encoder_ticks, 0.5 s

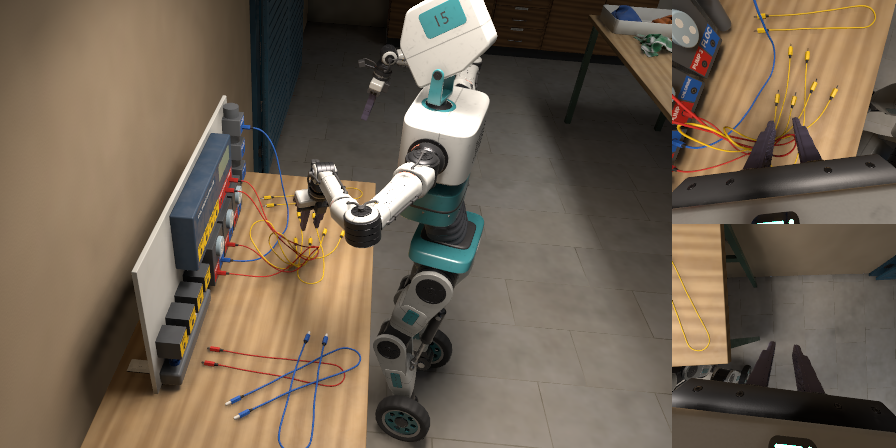R joints 132 90 -126 114 -92 81 -161, 415 -439 191, 25 3 -97, 10 -100 0, 32. L joints 90 82 -99 136 80 -63 8, 364 245 133, 24 -26 -93, -74 -67 0, 32. Torso joints 387. Base. Camera -196 1679 1274, 25 -76 -59, -93 -35 6
3549,3068,610,3345,1000,2974,214,32,3068,2979,926,3598,2964,1331,2139,32,387,0,0,2048

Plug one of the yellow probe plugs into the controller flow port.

3547,3068,608,3345,999,2971,214,32,2942,2962,797,3618,2913,1638,1835,32,389,0,0,2048
